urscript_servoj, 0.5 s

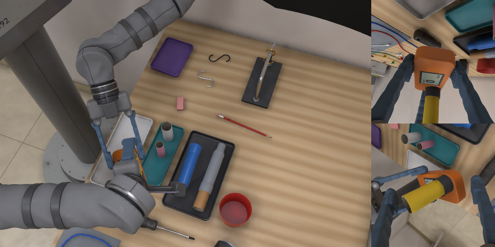R joints 82 27 -77 65 -112 126 -50, 559 -114 194, -41 36 -84, 62 -57 -54, 124. L joints 80 21 -101 122 50 -82 107, 493 -88 131, 61 -43 -67, 54 84 -4, 61. Camera 864 -263 1014, -31 34 -89, 78 62 -4
servoj([1.4388, 0.4685, -1.3512, 1.1390, -1.9483, 2.1974, -0.8765]) # right
rq_move(0) # right
servoj([1.3890, 0.3708, -1.7584, 2.1346, 0.8687, -1.4293, 1.8691]) # left
rq_move(130) # left

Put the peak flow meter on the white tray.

servoj([1.3829, 0.4174, -1.3653, 0.9238, -1.8012, 2.3268, -1.0895]) # right
rq_move(72) # right
servoj([1.2762, 0.4196, -1.7730, 2.1789, 0.5529, -1.4078, 1.9365]) # left
rq_move(149) # left
